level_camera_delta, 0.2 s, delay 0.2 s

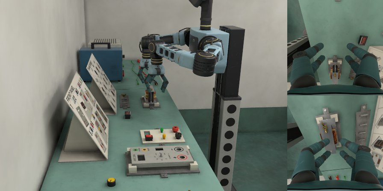R 23 491 1789, 0 100 0, -100 0 7, 25, tips 19 -20 131, 19 20 131, -19 20 131, -19 -20 131. L 68 474 1556, 0 100 0, -100 0 -9, 55, tips 19 36 131, 19 -35 131, -19 -35 131, -19 36 131. Base. Camera 635, 0 31 95, 100 -1 0

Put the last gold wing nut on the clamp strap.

R473500524501464500501t500500500i500500500m500500500r500500500 L500500500500500500501t500500500i500500500m500500500r500501500 B500500500
